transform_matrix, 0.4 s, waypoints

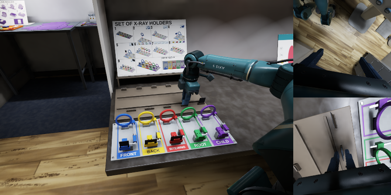R 485 -467 42, 1 0 -100, -94 35 -1, 19. L 285 379 242, 0 0 -100, 0 100 0, 110. Base. Head -29 37. Camera 105 -42 466, 70 -39 -60, -48 -87 0
right matrix: -0.349 -0.937 0.007 0.485 -0.937 0.349 -0.003 -0.467 0.000 -0.007 -1.000 0.042; gripper: 0.019
left matrix: -1.000 -0.002 0.000 0.285 -0.002 1.000 -0.001 0.379 0.000 -0.001 -1.000 0.242; gripper: 0.110
base: 0.000 0.000 0.000
head: -0.506 0.647

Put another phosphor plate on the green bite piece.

right matrix: -0.349 -0.937 0.007 0.485 -0.937 0.349 -0.003 -0.467 0.000 -0.008 -1.000 0.043; gripper: 0.002
head: -0.504 0.647
